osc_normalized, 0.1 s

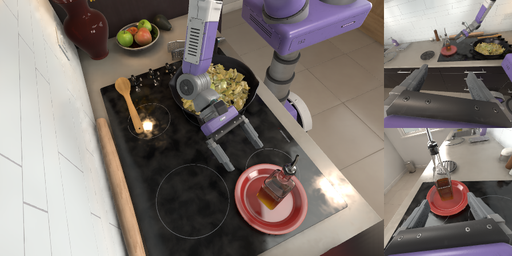R 449 -532 121, 86 21 -46, 24 -97 0, 91. L 434 79 322, 18 -91 -38, -94 -5 -33, 94. Camera 656 -731 670, -52 17 -84, 40 91 -7

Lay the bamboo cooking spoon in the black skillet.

[-0.121, -0.076, -0.007, -0.002, 0.042, -0.021, -0.84, 0.000, 0.000, 0.000, 0.000, 0.000, 0.000, -1.00]
